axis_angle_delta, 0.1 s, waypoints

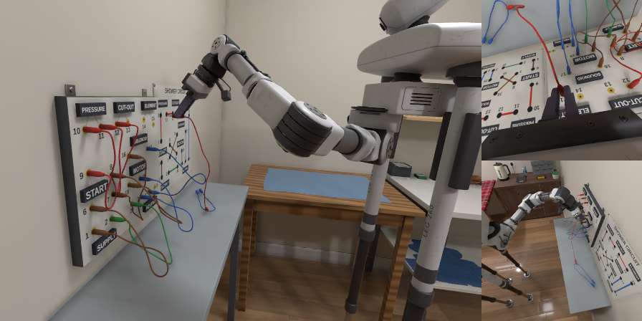R 805 -35 1182, 59 -8 -81, 13 99 0, 11. Base. Camera 615 773 1247, 0 -97 -24, -100 -1 6

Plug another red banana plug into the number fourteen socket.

position: 4.1 3.3 -1.5; rotation: -0.45 -0.09 0.89 0.6; gripper: 0.0
base: 0.0 0.0 0.0
